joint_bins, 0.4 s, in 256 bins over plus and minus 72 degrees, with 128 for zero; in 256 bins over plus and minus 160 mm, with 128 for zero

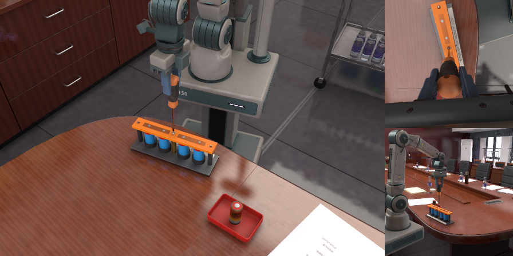R joints 7 0 8 115 -1 65 -76, 432 3 1037, 0 -1 -100, -97 23 0, 32. Torso joints 442. Camera 1170 320 1682, -67 -23 -71, -33 94 0

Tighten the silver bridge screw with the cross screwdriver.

128 128 128 128 128 128 39 52 128
